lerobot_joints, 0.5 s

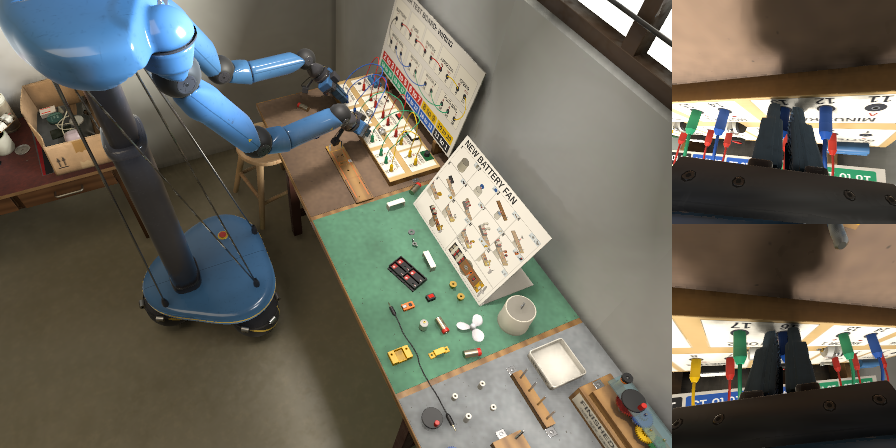R joints -14 22 64 10 -47 -16, 680 -36 45, 59 28 -76, -44 90 0, 10. L joints 2 20 68 22 -53 -36, 681 171 46, 58 -28 -76, 44 90 1, 10. Torso joints 729. Base. Camera 37 -1303 1339, 23 56 -80, 93 -38 0
{"right_j1.pos": -14.0, "right_j2.pos": 22.4, "right_j3.pos": 64.1, "right_j4.pos": 10.2, "right_j5.pos": -47.2, "right_j6.pos": -16.1, "right_grip.pos": 11, "left_j1.pos": 2.3, "left_j2.pos": 19.9, "left_j3.pos": 67.9, "left_j4.pos": 22.3, "left_j5.pos": -53.4, "left_j6.pos": -36.4, "left_grip.pos": 11, "t1.pos": 729.1, "forward.pos": 0.0, "left.pos": 0.0, "turn_left.pos": 0.0}

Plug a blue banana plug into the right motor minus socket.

{"right_j1.pos": -14.0, "right_j2.pos": 22.2, "right_j3.pos": 65.0, "right_j4.pos": 9.9, "right_j5.pos": -48.4, "right_j6.pos": -15.8, "right_grip.pos": 23, "left_j1.pos": 2.3, "left_j2.pos": 19.8, "left_j3.pos": 68.6, "left_j4.pos": 22.3, "left_j5.pos": -54.3, "left_j6.pos": -36.0, "left_grip.pos": 23, "t1.pos": 728.5, "forward.pos": 0.0, "left.pos": -0.1, "turn_left.pos": 0.0}
